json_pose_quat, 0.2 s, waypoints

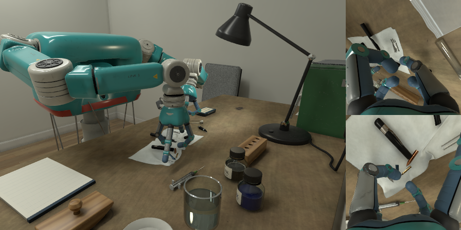R 551 -60 31, 0 1 -100, 90 43 0, 16, tips 0 -14 111, 96 0 108, 0 15 111, -92 0 112. L 429 129 45, 19 -51 -84, -63 60 -50, 6, tips 0 0 124, 20 0 91, 0 -19 91, -19 0 91. Camera 930 -500 315, -63 72 -31, 75 66 -1
{"right": {"position": [0.551, -0.060, 0.031], "rotation": [0.002, -0.532, -0.847, -0.003], "gripper": 0.016, "thumb": [0.000, -0.014, 0.111], "index": [0.096, 0.000, 0.108], "middle": [0.000, 0.015, 0.111], "ring": [-0.092, 0.000, 0.112]}, "left": {"position": [0.429, 0.129, 0.045], "rotation": [0.006, 0.350, -0.893, 0.283], "gripper": 0.006, "thumb": [0.000, 0.000, 0.124], "index": [0.020, 0.000, 0.091], "middle": [0.000, -0.019, 0.091], "ring": [-0.019, 0.000, 0.091]}}

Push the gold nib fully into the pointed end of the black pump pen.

{"right": {"position": [0.550, -0.062, 0.023], "rotation": [0.003, -0.528, -0.849, -0.003], "gripper": 0.010, "thumb": [0.000, -0.011, 0.109], "index": [0.093, 0.000, 0.111], "middle": [0.000, 0.010, 0.108], "ring": [-0.094, 0.000, 0.110]}, "left": {"middle": [0.000, -0.020, 0.091], "ring": [-0.020, 0.000, 0.091]}}
